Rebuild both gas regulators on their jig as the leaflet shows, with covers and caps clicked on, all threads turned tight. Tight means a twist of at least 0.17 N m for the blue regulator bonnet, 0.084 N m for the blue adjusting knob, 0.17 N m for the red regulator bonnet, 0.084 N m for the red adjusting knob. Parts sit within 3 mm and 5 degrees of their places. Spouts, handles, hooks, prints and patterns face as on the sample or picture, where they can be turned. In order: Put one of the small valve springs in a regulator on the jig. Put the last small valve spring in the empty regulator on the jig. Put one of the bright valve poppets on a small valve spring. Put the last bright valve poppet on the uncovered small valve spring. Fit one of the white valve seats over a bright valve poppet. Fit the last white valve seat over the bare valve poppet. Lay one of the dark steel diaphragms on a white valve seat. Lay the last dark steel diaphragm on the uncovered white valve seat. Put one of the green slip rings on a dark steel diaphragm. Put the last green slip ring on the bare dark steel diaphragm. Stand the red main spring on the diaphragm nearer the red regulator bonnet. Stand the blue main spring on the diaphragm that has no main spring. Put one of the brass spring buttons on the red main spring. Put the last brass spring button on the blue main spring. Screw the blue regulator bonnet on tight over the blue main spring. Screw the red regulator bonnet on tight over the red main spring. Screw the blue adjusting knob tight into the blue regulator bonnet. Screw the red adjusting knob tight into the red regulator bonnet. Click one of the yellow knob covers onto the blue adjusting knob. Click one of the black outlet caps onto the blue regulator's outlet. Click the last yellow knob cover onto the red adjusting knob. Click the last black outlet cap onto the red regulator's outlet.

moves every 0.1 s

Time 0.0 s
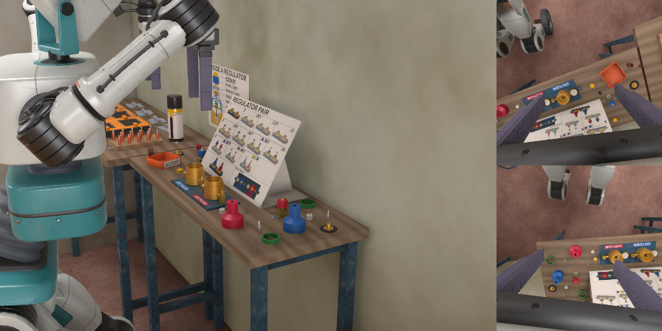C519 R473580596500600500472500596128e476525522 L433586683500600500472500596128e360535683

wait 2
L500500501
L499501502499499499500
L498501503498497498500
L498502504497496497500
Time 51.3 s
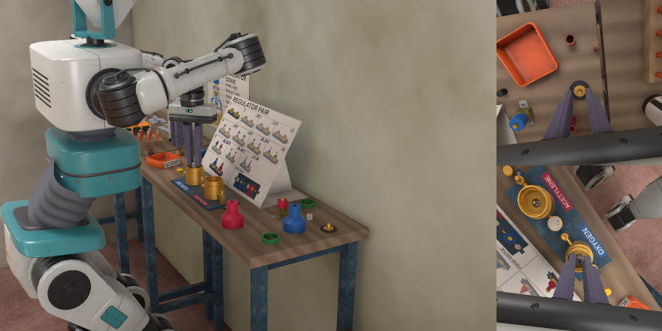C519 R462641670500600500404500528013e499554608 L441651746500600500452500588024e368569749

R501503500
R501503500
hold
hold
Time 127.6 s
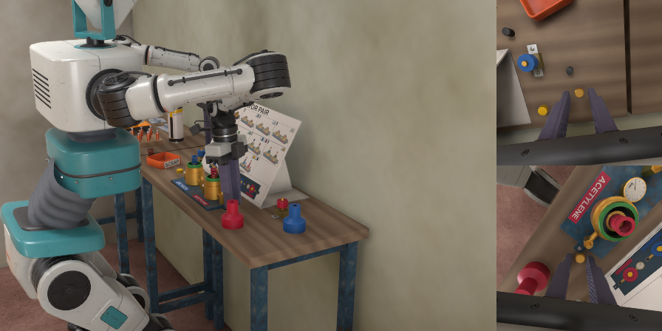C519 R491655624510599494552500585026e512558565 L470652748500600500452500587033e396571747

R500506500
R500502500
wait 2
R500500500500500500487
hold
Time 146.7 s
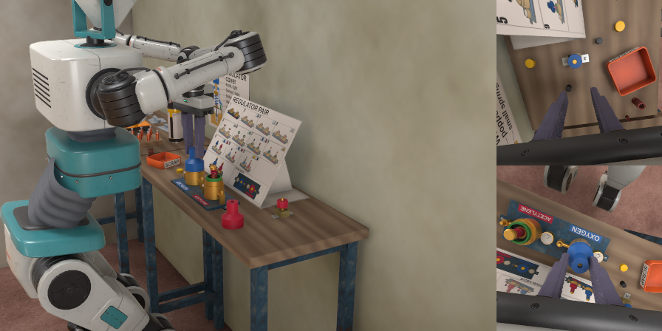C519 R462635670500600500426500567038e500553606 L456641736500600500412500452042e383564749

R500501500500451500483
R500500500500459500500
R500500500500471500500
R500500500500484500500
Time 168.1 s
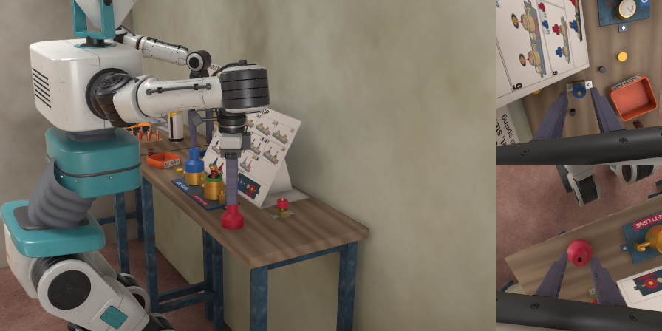C519 R491642600500600500503500600043e500558527 L463643723500600500412500452042e394563747

R500515500
R500511500
R500506500
hold
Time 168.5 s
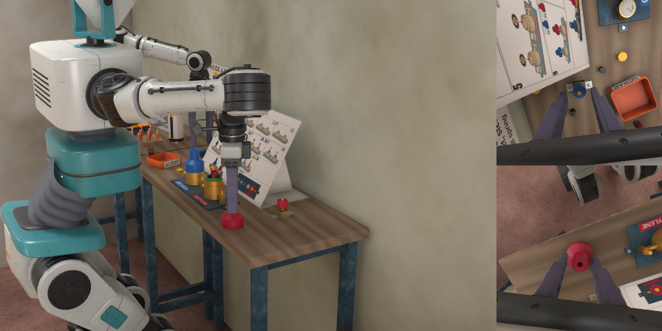C519 R492647600500600500502500600043e501560528 L463643723500600500412500452042e394563747

hold
R500500500500500500477
hold
hold
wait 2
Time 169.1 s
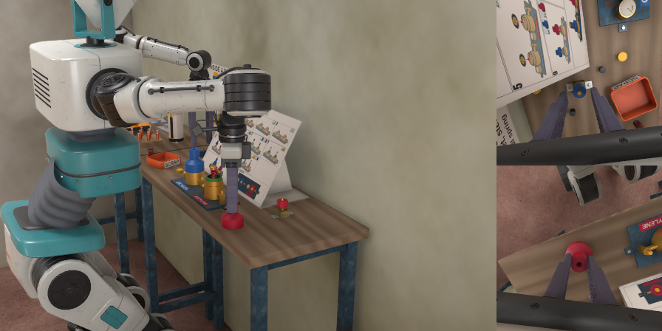C519 R492647600500600500502500600028e501560528 L463643723500600500412500452042e394563747

hold
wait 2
R499489501500497500490
R499478503500491500500
R497468509500477500500
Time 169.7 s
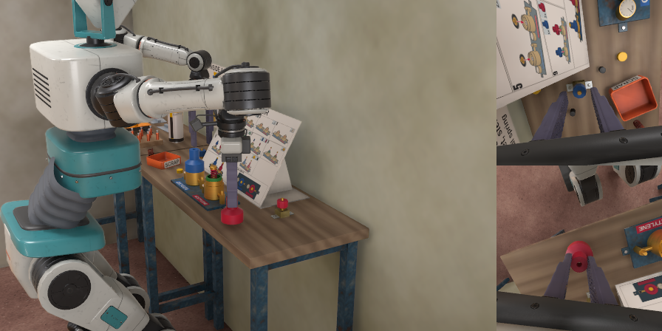C519 R491642600500600500495500600028e500558528 L463643723500600500412500452042e394563747

R495462516500464500500e502478514
R493464524500457500500
R490469531500455500500
R488476537500454500500
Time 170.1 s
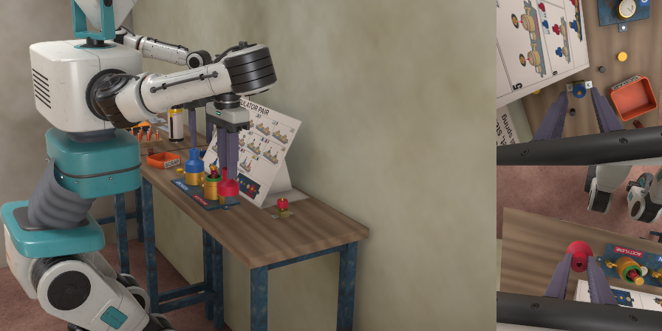C519 R488627611500600500438500579028e503549538 L463643723500600500412500452042e394563747

R487482540500454500500e510483546
R487485542500455500500
R487487542501456500500
R486490541501457500500
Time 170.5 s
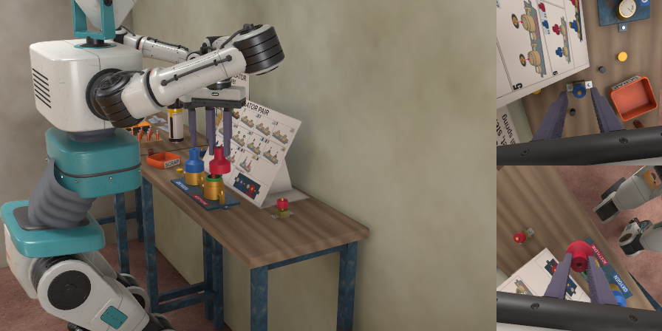C519 R482620629500600499402500521028e507544559 L463643723500600501412500452042e394563747

R487494539501461500500e501498542
R491501529500475500500
R495508517500489500500
R498507507501496500500
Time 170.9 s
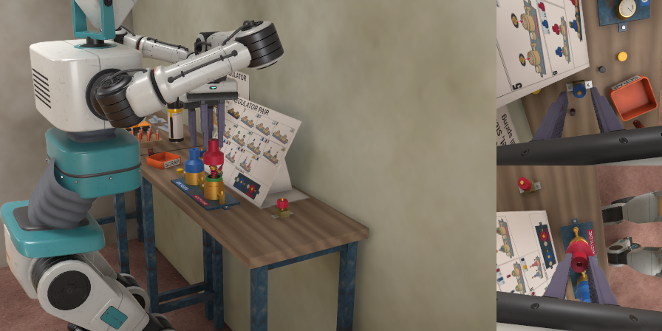C519 R478620642500600499402500481028e507544574 L463643723500600500412500452042e394563747

hold
hold
hold
R501502500500503500500
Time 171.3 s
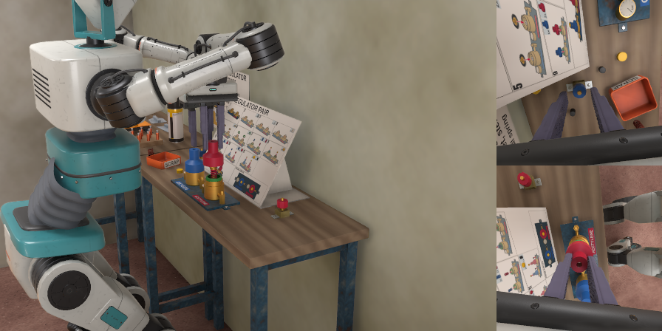C519 R477621642500600500402500480028e508545574 L463643723500600500412500452042e394563747

R501505501500505500500
R501510501
R500514500
R500517499
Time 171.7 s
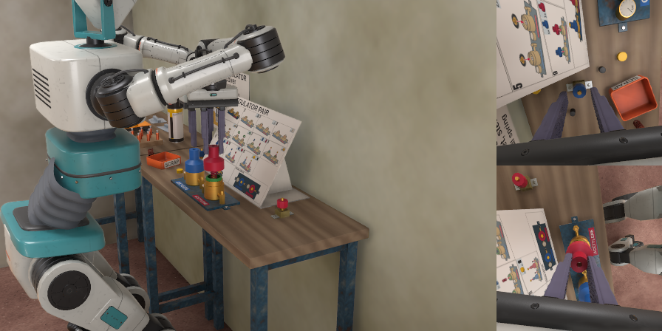C519 R478625642500600500401500484028e508546575 L463643723500600500412500452042e394563747

R500518500
R500517500
R500516500
R500511500
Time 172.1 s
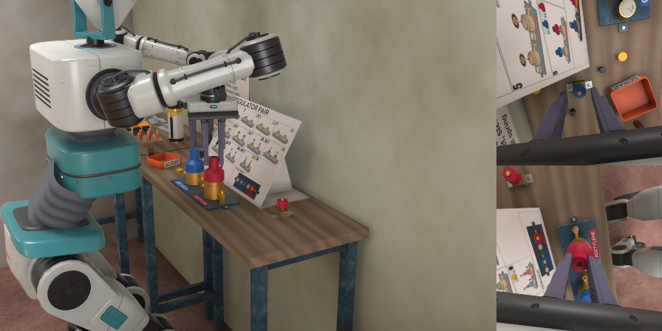C519 R478633642500600500401500484028e509551576 L463643723500600500412500452042e394563747

R500506500e500499501
hold
L500500500
hold
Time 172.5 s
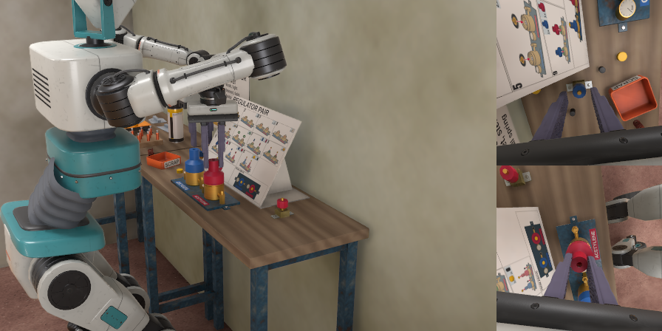C519 R478634642500600500401500484028e509550576 L463643723500600500412500452042e394563747

hold
R501502499500523500500
R501502499500546500500
R501502499500554500500e497492501
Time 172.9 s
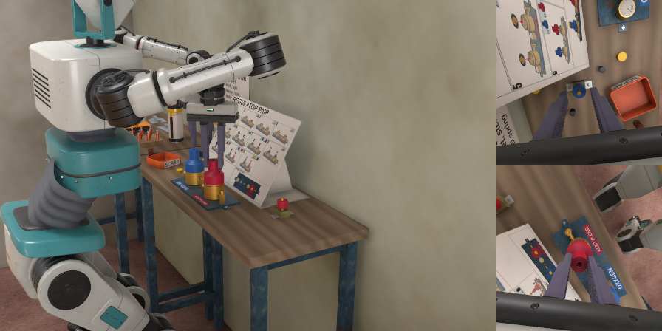C519 R478634642500600500404500528028e509550576 L463643723500600500412500452042e394563747

R500502499500555500500
R500502499500556500500
R500502499500555500500e496490502
R500502499500555500500
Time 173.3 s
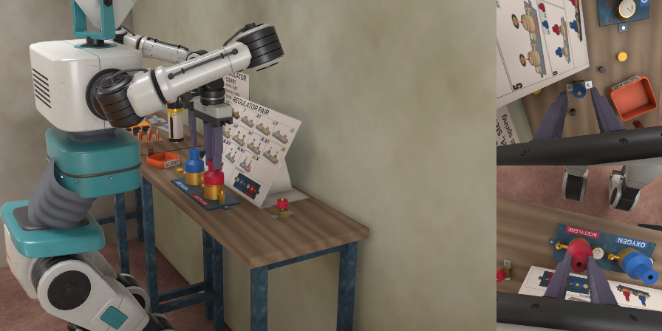C519 R478634642500600500447500585028e508545577 L463643723500600500412500452042e394563747

R500502500500555500500
R500502500500555500500e496490503
R500502500500555500500
R500502500500555500500
